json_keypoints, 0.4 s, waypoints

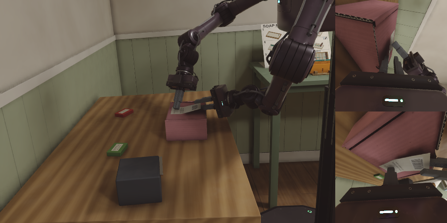R 523 -4 96, 26 51 -82, -89 46 0, 0. L 438 12 102, 86 -46 -23, 25 -1 97, 15. Base. Camera 471 1202 483, 7 -95 -32, -100 -5 -7
{"right": {"points": [491.3, -65.4, 194.0, 531.7, -8.5, 95.8, 513.9, 0.7, 95.9]}, "left": {"points": [334.9, 66.8, 129.2, 442.2, 11.4, 118.8, 433.6, 11.8, 85.3]}, "base": [0.0, 0.0, 0.000]}

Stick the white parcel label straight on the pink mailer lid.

{"right": {"points": [491.5, -66.0, 190.7, 531.9, -9.6, 92.3, 514.1, -0.3, 92.3]}, "left": {"points": [320.5, 67.8, 132.8, 427.7, 11.9, 122.7, 419.0, 12.4, 88.7]}}
